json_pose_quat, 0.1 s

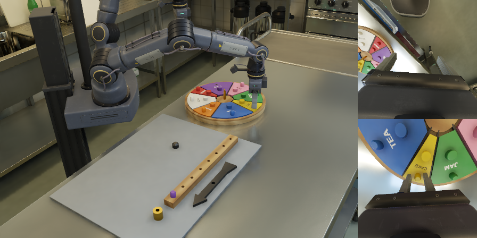R 634 -299 891, 0 0 -100, 37 93 0, 32. L 413 113 1078, 0 0 -100, 0 100 0, 110. Base. Camera 147 -1597 1666, 11 85 -52, 98 -17 -6
{"right": {"position": [0.634, -0.299, 0.891], "rotation": [0.000, 0.186, 0.982, 0.000], "gripper": 0.032}, "left": {"position": [0.413, 0.113, 1.078], "rotation": [0.001, 0.000, -1.000, -0.001], "gripper": 0.110}, "base": [0.000, 0.000, 0.000]}

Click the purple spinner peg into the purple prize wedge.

{"right": {"position": [0.632, -0.300, 0.912], "gripper": 0.035}, "left": {"rotation": [0.000, 0.000, -1.000, -0.001]}}
